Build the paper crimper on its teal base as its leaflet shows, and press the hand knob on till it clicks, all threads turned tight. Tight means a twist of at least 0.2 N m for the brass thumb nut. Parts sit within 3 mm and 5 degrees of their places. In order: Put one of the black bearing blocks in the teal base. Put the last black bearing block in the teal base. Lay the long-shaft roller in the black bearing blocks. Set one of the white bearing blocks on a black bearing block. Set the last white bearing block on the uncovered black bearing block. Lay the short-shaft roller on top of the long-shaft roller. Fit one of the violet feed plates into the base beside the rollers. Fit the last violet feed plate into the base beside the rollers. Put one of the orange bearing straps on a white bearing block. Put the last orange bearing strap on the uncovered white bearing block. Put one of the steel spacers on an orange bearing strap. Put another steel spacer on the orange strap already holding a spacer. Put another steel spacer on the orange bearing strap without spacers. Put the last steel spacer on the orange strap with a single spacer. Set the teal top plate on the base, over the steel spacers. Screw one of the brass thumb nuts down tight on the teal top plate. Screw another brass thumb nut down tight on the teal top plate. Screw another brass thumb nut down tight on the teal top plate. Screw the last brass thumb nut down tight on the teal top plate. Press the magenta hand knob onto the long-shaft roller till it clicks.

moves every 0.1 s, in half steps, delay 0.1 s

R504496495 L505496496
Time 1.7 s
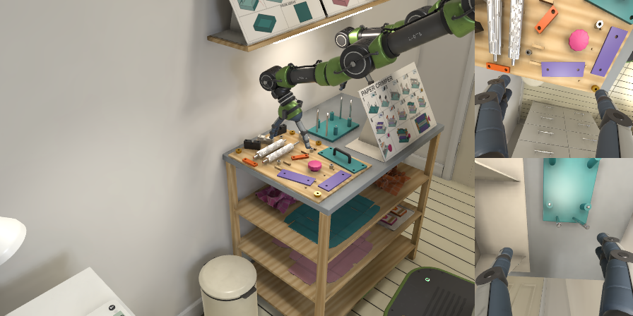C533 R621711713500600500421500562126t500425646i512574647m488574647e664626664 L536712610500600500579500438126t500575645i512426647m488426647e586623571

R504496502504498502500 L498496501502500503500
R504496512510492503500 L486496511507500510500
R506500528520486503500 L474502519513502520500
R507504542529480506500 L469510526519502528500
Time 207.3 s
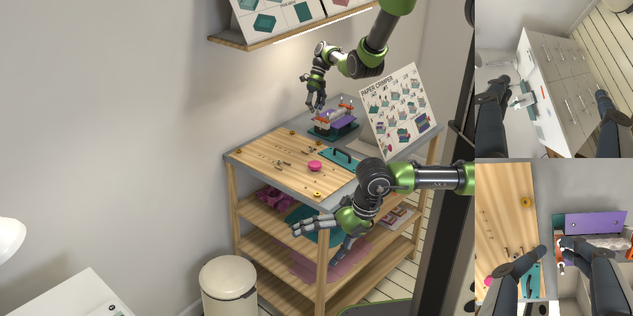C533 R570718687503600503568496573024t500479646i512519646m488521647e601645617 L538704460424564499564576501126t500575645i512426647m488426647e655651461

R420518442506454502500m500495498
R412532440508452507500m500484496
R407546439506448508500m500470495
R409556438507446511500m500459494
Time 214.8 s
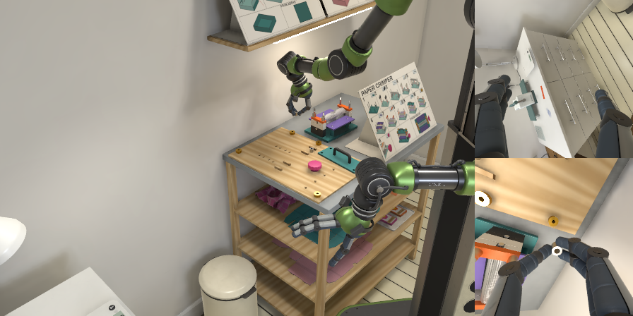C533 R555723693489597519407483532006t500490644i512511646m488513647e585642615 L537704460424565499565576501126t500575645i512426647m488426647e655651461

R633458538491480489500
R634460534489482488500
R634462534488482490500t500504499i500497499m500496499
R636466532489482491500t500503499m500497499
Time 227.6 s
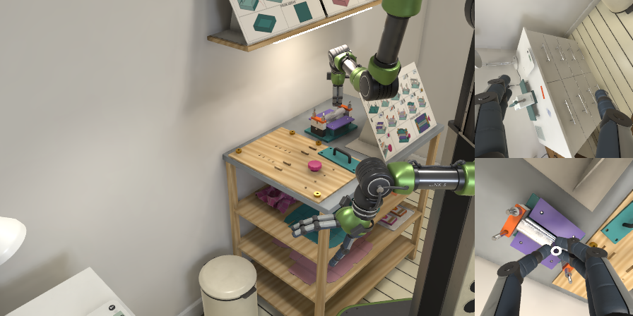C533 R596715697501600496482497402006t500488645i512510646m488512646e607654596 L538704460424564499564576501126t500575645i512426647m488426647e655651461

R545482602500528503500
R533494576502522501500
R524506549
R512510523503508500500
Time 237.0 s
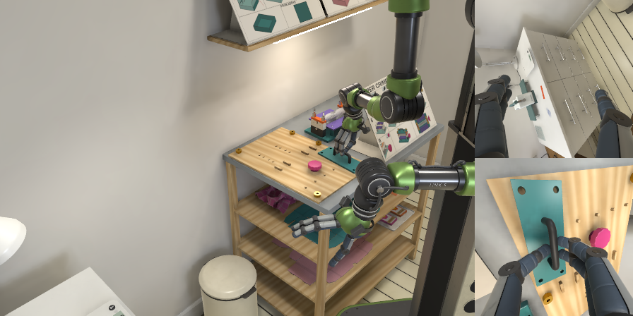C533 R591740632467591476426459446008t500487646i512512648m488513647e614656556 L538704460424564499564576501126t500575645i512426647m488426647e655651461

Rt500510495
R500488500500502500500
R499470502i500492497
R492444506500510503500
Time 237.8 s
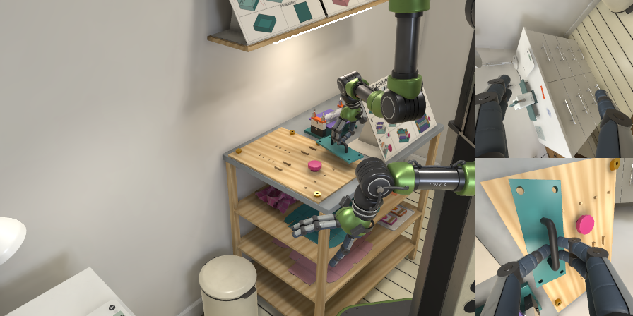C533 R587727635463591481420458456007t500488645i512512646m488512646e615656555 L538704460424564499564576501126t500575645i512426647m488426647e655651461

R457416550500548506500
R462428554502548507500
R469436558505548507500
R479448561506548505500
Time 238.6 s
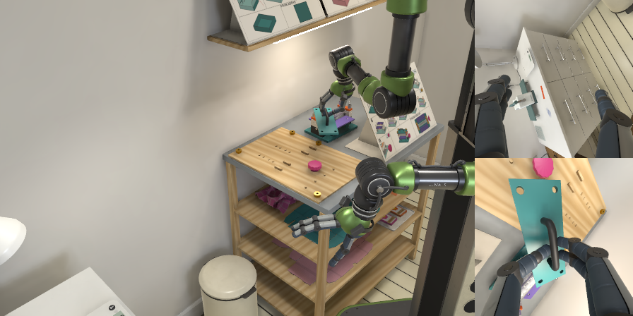C533 R577708654454588508411454499007t500488645i512512646m488512646e612657567 L538704460424564499564576501126t500575645i512426647m488426647e655651461

R525488582505548504500
R529492583503548503500
R532492583500548503500
R533492584496548502500
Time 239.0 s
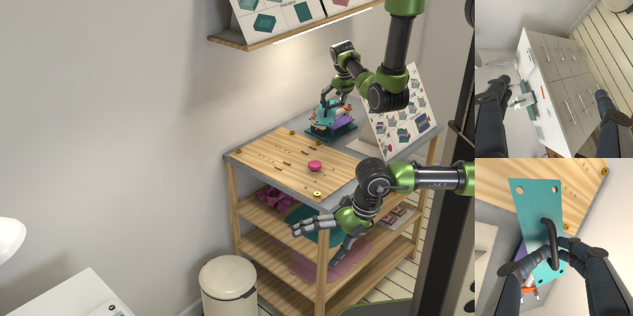C533 R581706670457587524416452525007t500488645i512512646m488512646e610657576 L538704460424564499564576501126t500575645i512426647m488426647e655651461

R535490582493548502500
R533490581490548499500
R532488580487546500500
R531490577487544500500
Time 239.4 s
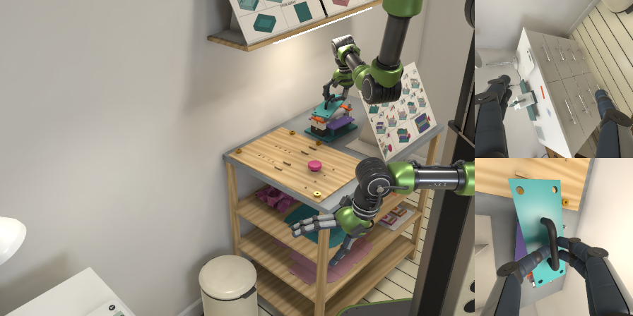C533 R587705684464588531427453549007t500488645i512512646m488512646e608656589 L538704460424564499564576501126t500575645i512426647m488426647e655651461

R529492570486542498500
R524500558489536498500
R517508541491526498500
R512512523494516498500
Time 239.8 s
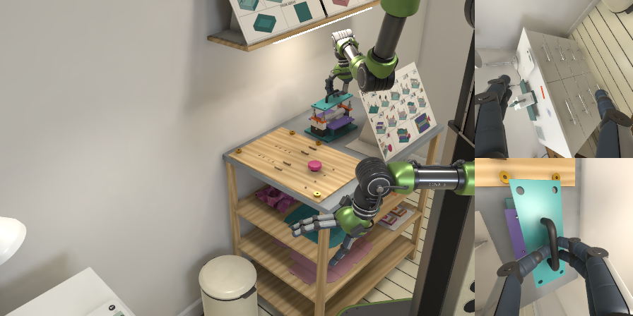C533 R591705696472591532440458568007t500488645i512512646m488512646e607651603 L538704460424564499564576501126t500575645i512426647m488426647e655651461

hold
hold
hold
hold
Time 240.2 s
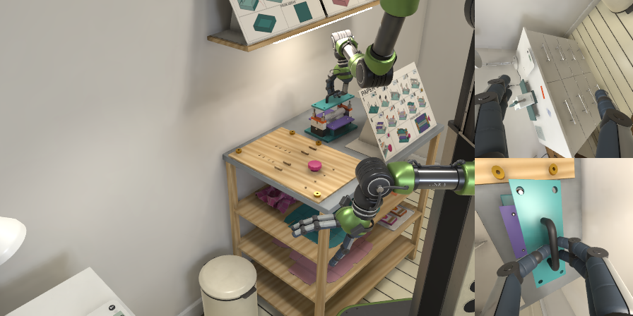C533 R592707699475592531443460572007t500488645i512512646m488512646e606650608 L538704460424564499564576501126t500575645i512426647m488426647e655651461

hold
R501498498502500501500
R498500499503502503500
R498502499505502504500
R500506497505502504500
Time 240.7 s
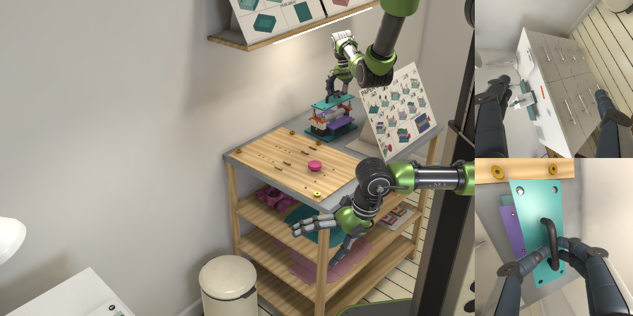C533 R592707699475591532443459572007t500488645i512512646m488512646e607650608 L538704460424564499564576501126t500575645i512426647m488426647e655651461

R500508497
R500510497502500501500
R501510498
R501512498
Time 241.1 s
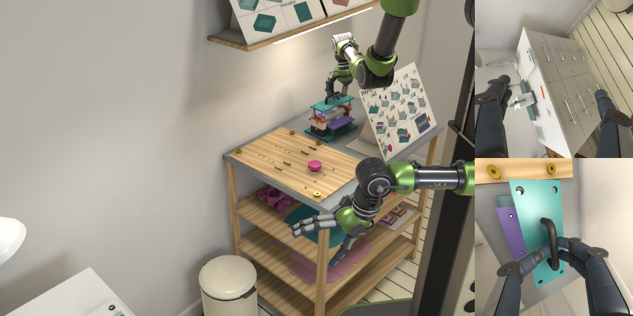C533 R592709699473590534445457571007t500488645i512512646m488512646e607650606 L538704460424564499564576501126t500575645i512426647m488426647e655651461

R501510498
R503506497
hold
hold
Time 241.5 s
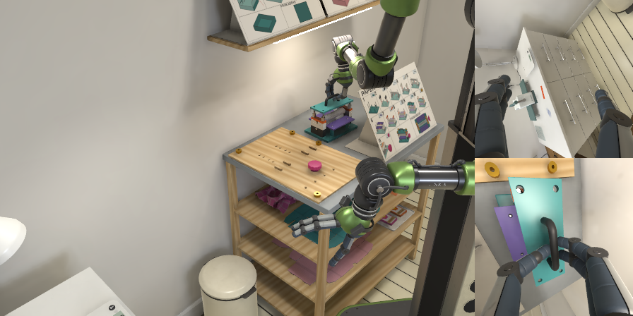C533 R592711699473590534444457571007t500488644i512512646m488512646e607650607 L538704460424564499564576501126t500575645i512426647m488426647e655651461

hold
R500496497
hold
hold
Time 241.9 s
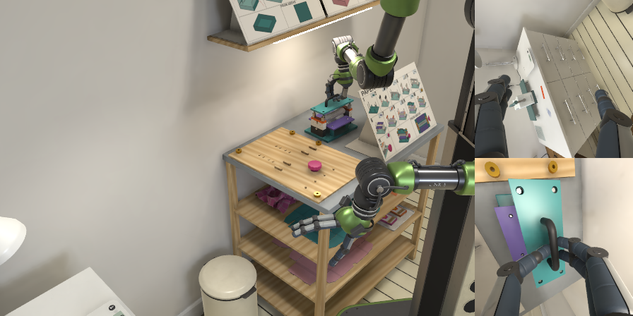C533 R592712699473590534444457571007t500488644i512512646m488512646e607650607 L538704460424564499564576501126t500575645i512426647m488426647e655651461

hold
hold
R501494496
hold
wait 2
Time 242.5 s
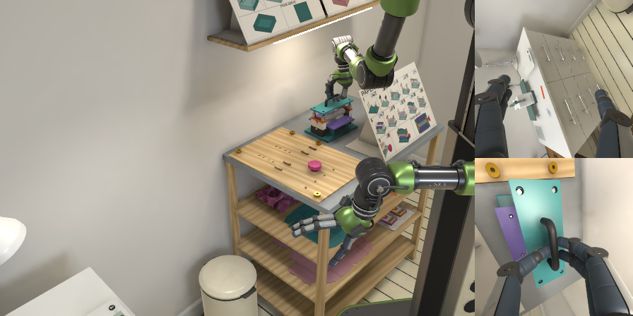C533 R592711698473590534444457571007t500488644i512512646m488512646e607650606 L538704460424564499564576501126t500575645i512426647m488426647e655651461

R503508497
R503520497
R503524497
R501520498
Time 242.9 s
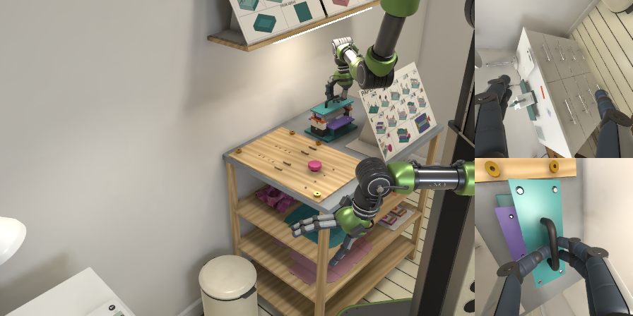C533 R592714698473590534444457571007t500488644i512512646m488512646e607650606 L538704460424564499564576501126t500575645i512426647m488426647e655651461

Rt500508497m500492497
R501504498
hold
hold
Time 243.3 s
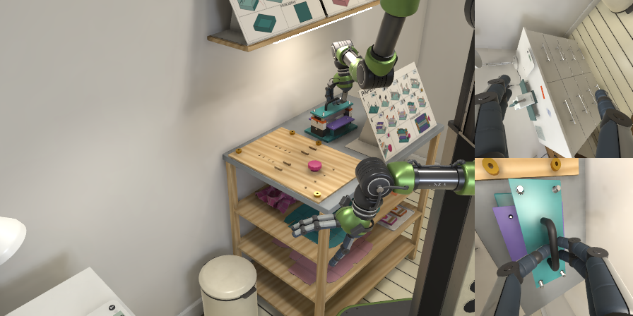C533 R592716699473590534444457571007t500488645i512512646m488512646e607650607 L538704460424564499564576501126t500575645i512426647m488426647e655651461

R501500498t500506498i500494498m500494498
Rt500502499i500498499m500498499
Rt500499500i500501500m500501500
R503496497t500498500i500502500m500502500
R504486493t500497500i500503500m500503500
R508472488t500496500i500504500m500504500
R509462487t500488500i500512500m500512500
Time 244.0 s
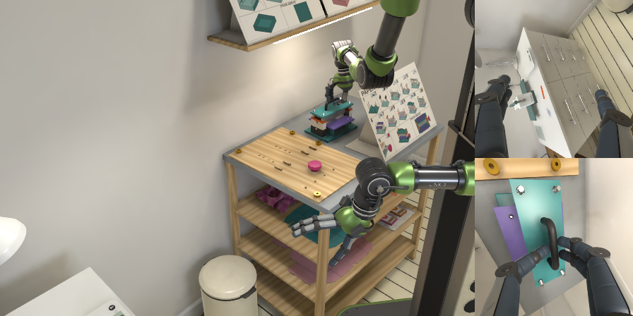C533 R592715698473590534444457571011t500485645i512514647m488514646e607650606 L538704460424564499564576501126t500575645i512426647m488426647e655651461

R507456485501498498500
R498466475508492497500
R487478463515484492500t500496501i500504500
R478500446520476489500
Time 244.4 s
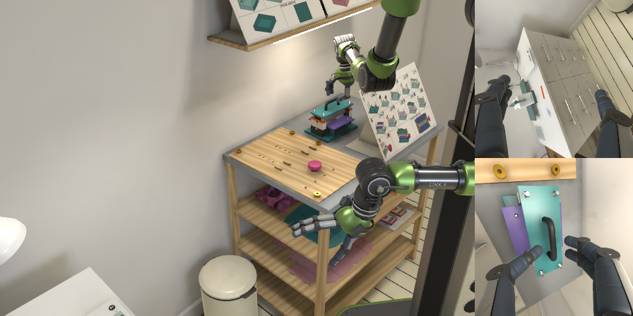C533 R592709695473590535442456569034t500474645i512525647m488525646e607652603 L538704460424564499564576501126t500575645i512426647m488426647e655651461

R468514436523470486500
R463524426518466482500
R460526424510464479500
R462524428498464477500
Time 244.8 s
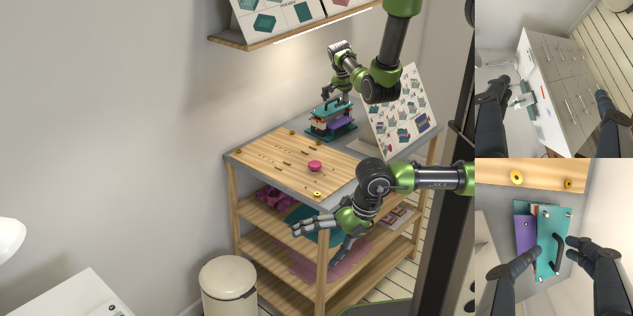C533 R587711685475588541428455552036t500473646i512526647m488526646e607656589 L538704460424564499564576501126t500575645i512426647m488426647e655651461

R464520435490464478500
R468520446481466479500
R469522453477468478500
R471528460474468478500
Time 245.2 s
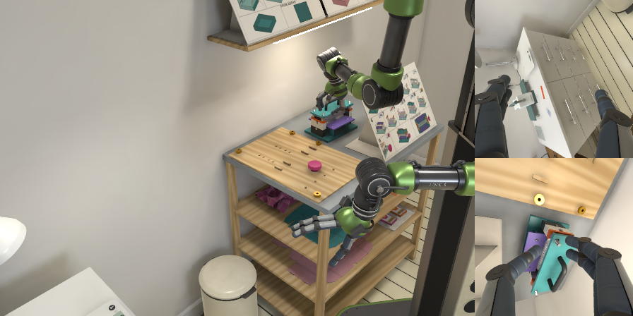C533 R582715675478592533415466540036t500473646i512526647m488526646e607657582 L538704460424564499564576501126t500575645i512426647m488426647e655651461

R472534462473470477500
R472544468473470477500
R474554472474472475500
R474564478477474478500
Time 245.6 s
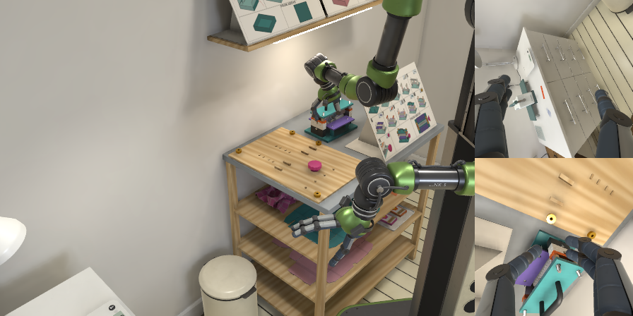C533 R576722668489598513404486526036t500473646i512526647m488526646e603656587 L538704460424564499564576501126t500575645i512426647m488426647e655651461

R479570482480478480500
R485566487486484485500
R492554491492490491500
R497532495
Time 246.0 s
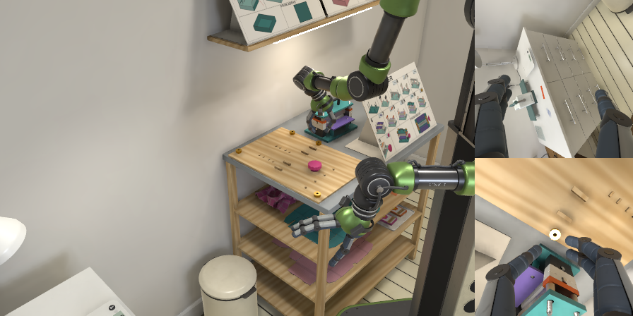C533 R573733665499600501401499515036t500473646i512526647m488526646e598654594 L537704460424565499565576501126t500575645i512426647m488426647e655651461

R501514496498498499500
hold
hold
hold
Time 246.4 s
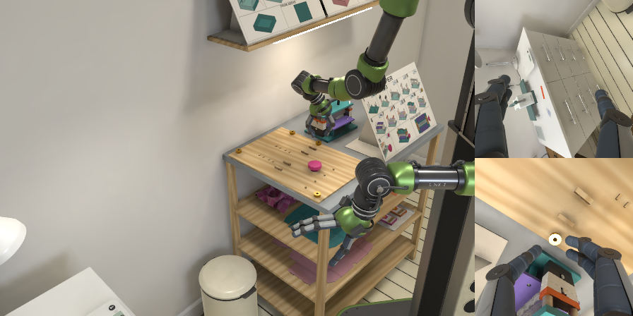C533 R573736664500600500401500513036t500473646i512526647m488526646e596653596 L537704460424565499565576501126t500575645i512426647m488426647e655651461

hold
hold
R503500500
hold
hold
R502498501
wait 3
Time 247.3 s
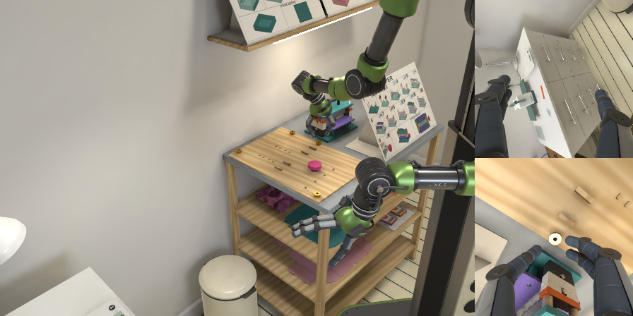C533 R573737665500600500401500513036t500473646i512526647m488526646e596653596 L537704460424564499564576501126t500575645i512426647m488426647e655651461

hold
R506498500 B501501500
R509498505 B504503500
R515498510 B507505500
R518498513 B508507500
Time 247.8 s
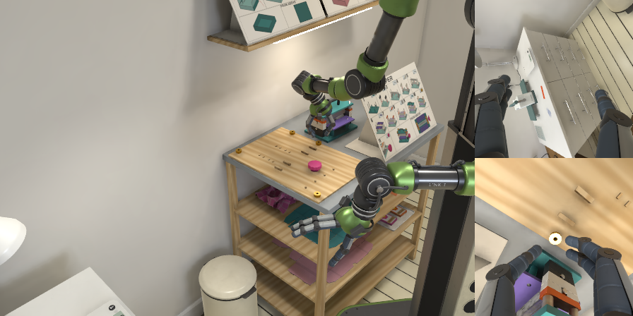C533 R573737665500600500401500513036t500473646i512526647m488526646e596653596 L537704459424564499564577501126t500575645i512426647m488426647e654651461

R520498517 B510508500
R524498521 B511508500
R526498522 B511508500
R526498522 B510508500
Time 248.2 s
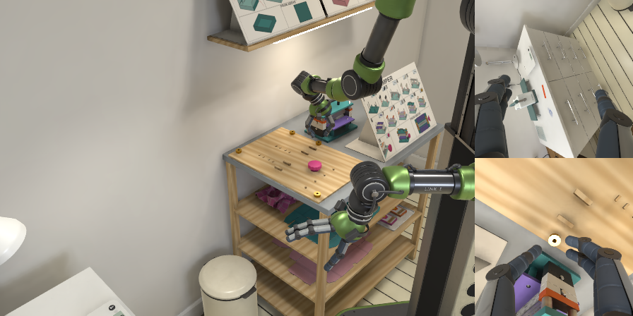C533 R572736664500600500401500513036t500473646i512526647m488526646e592652594 L533704455424564499564576501126t500575645i512426647m488426647e651651457

R524498521 B508506500
R521498515 B506505500
R515500510 B504503500
hold
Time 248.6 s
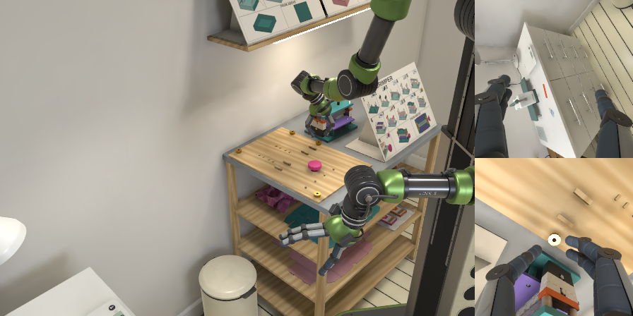C533 R572736664500600500401500513036t500473646i512526647m488526646e589652593 L529704452424565499565576501126t500575645i512426647m488426647e647651454

hold
hold
R503498500
hold
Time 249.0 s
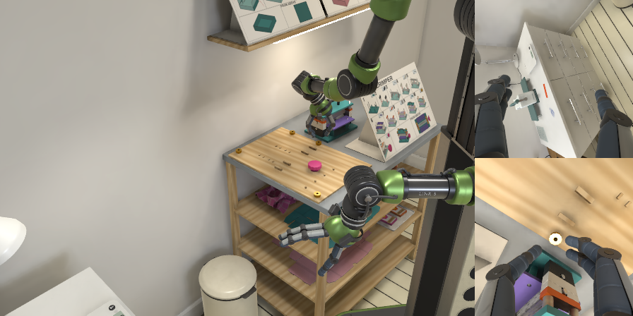C533 R573737665500600500401500513036t500473646i512526647m488526646e589651593 L529704452424564499564576501126t500575645i512426647m488426647e647651453

hold
R500500497
R500512497
R498526499
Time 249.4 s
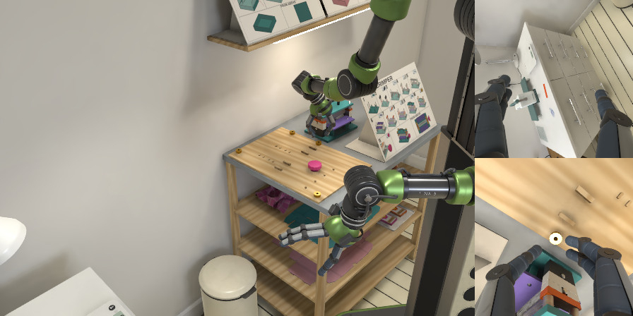C533 R573737665500600500401500513036t500473646i512526647m488526646e589651593 L529704452424565499565576501126t500575645i512426647m488426647e647651454

R498536499
R498540499
R500538497
R501532496
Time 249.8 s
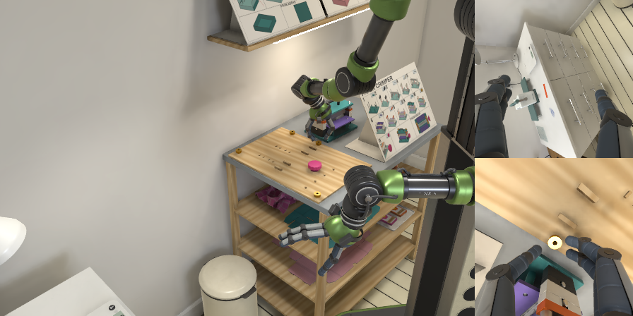C533 R573742665500600500401500513036t500473646i512526647m488526646e588650596 L529704452424564499564576501126t500575645i512426647m488426647e647651454

R500520497
hold
hold
hold
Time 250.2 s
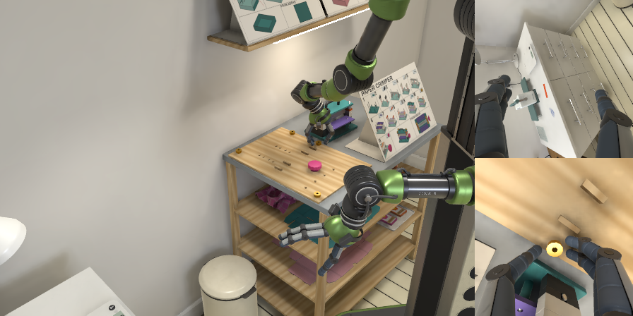C533 R572747665500600500401500513036t500473646i512526647m488526646e587649598 L529704452424565499565576501126t500575645i512426647m488426647e647651454

hold
Rt500509500i500491500m500492500
Rt500503499i500499500m500499500
Rt500506498i500496499m500496499
Rt500506500i500495500m500495500
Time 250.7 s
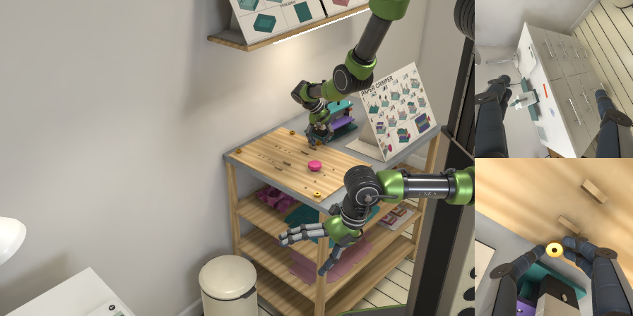C533 R572747665500600500401500513028t500477645i512522647m488522647e586649598 L529704452424565499564576501126t500575645i512426647m488426647e647651454

Rt500504500i500495500m500496500
Rt500503501m500496501
Ri500499500m500499500
Rt500503499i500498499m500498499
Rt500506497i500495498m500496498
Rt500508497i500494498m500494498
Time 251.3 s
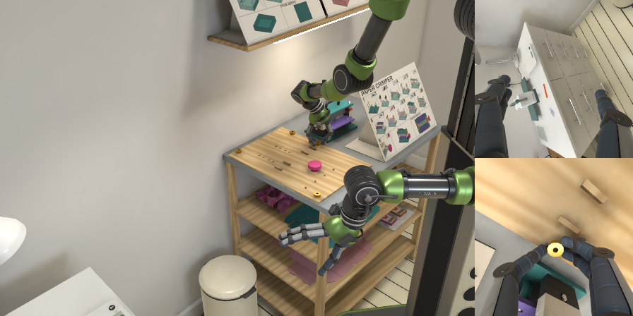C533 R572746665500600500401500513019t500482646i512518647m488519647e586649598 L529704452424564499564576501126t500575645i512426647m488426647e647651454

hold
R503494500i500494498m500494498
R501478498500498500500t500505499i500495499m500495499
R500458500500494500500t500504499i500496499m500496499
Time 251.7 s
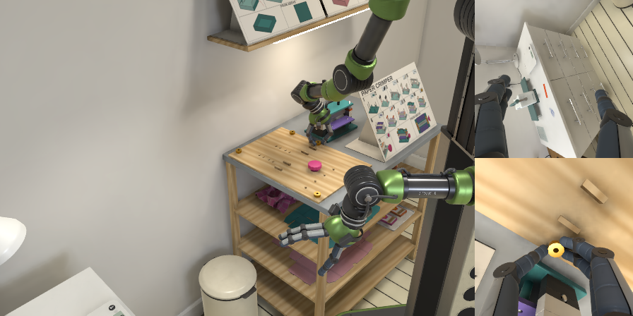C533 R572746665500600500401500513017t500484645i512517646m488518646e587649598 L529704452424565499565576501126t500575645i512426647m488426647e647651454

R495438503500484500500
R489424509500472500500
R484422515500462500500
R480426520499454502500
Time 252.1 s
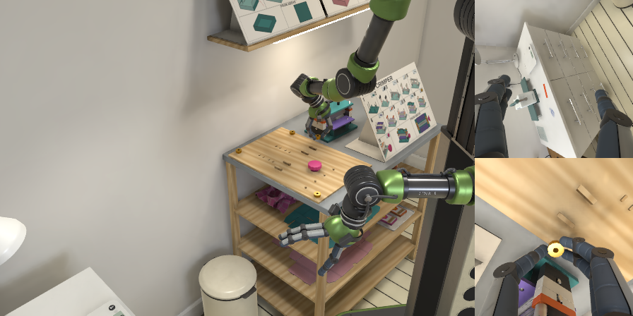C533 R572738666500600500400500505017t500483645i512517646m488518646e588651593 L529704452424564499564576501126t500575645i512426647m488426647e647651454

R483436523499452502500
R486442525502452501500
R491450526502452501500
R493456526502452501500
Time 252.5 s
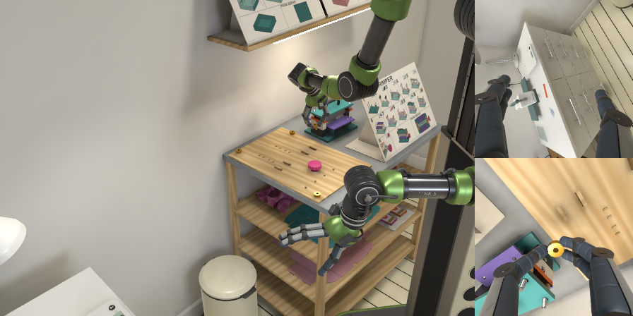C533 R569728669500600499402499482017t500483645i512517646m488518646e589652590 L529704452424565499564576501126t500575645i512426647m488426647e647651454

R499462528500450500500
R504468530500450500500
R508472531499452502500
R509476532500452503500
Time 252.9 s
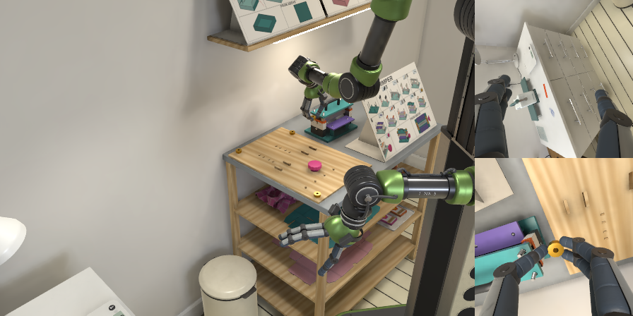C533 R568721674499600499411499455017t500483645i512517646m488518646e590653589 L529704452424565499564576501126t500575645i512426647m488426647e647651454

R512478532500452503500
R512478532502450501500
R511478533500452500500
R511478533500452500500
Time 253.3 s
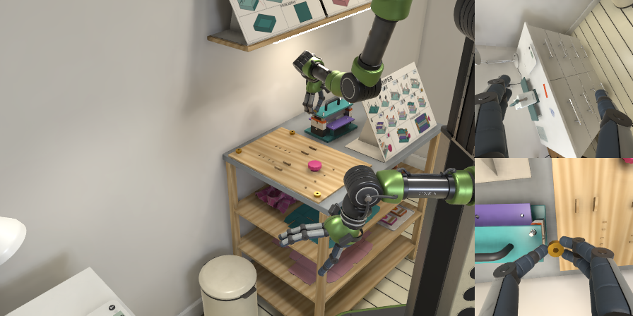C533 R569717679498600498427498432017t500483645i512517646m488518646e591653589 L529704452424565499565576501126t500575645i512426647m488426647e647651454

R511476536499452502500
R510478535499452502500
R507480535500454503500
R505488531500458503500
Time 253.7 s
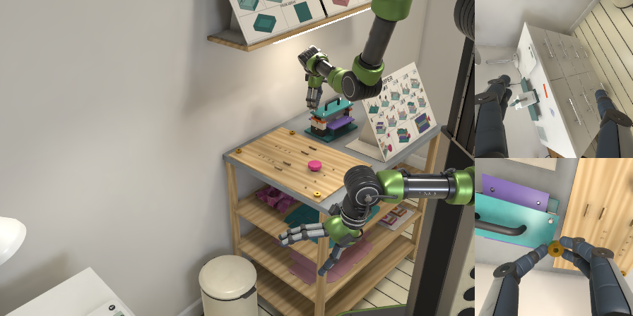C533 R571713686499600497452497412017t500483645i512517646m488518646e592652591 L529704452424564499564576501126t500575645i512426647m488426647e647651454

R503500524500468503500
R504512514500478500500
R502514507500488500500
hold
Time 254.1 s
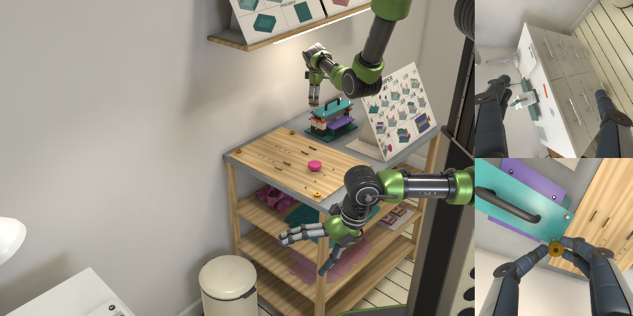C533 R571713691499600496470496405017t500483645i512517646m488518646e593652594 L529704452424564499564576501126t500575645i512426647m488426647e647651454

hold
hold
hold
R503500497502500501500
R503504497503498503500
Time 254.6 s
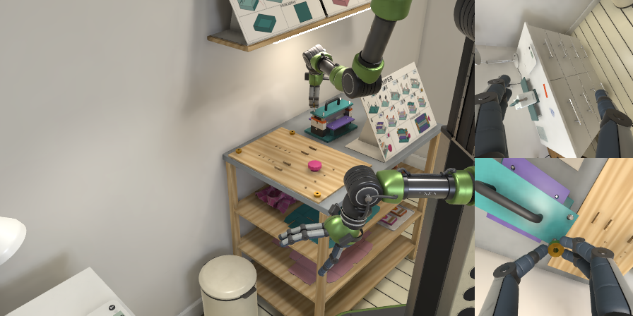C533 R571714691499600496473496404017t500483645i512517646m488518646e593652594 L529704452424564499564576501126t500575645i512426647m488426647e647651454

R504506498
R503508497
R503510497
R503510497
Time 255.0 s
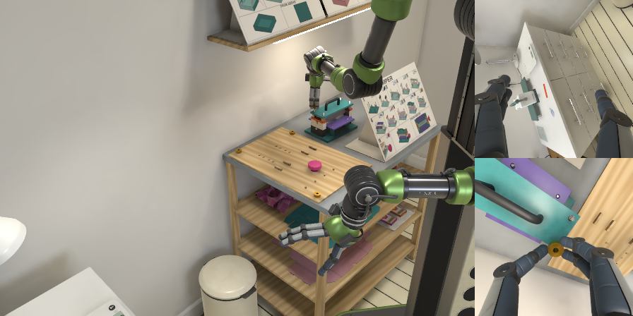C533 R571716691498600497474497404017t500483645i512517646m488518646e593652593 L529704452424564499564576501126t500575645i512426647m488426647e647651454

R503510497
R503510497
R501510498
R501510498
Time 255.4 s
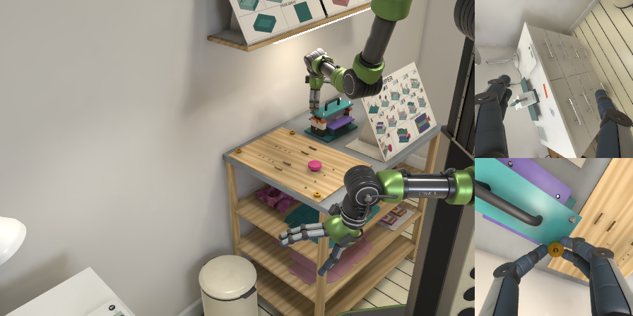C533 R571718691498600497474497403017t500483645i512517646m488518646e593652593 L529704452424564499564576501126t500575645i512426647m488426647e647651454

R501508498
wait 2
Rt500505498m500495498
Rt500506498m500494498
Rt500507498i500495499m500493498
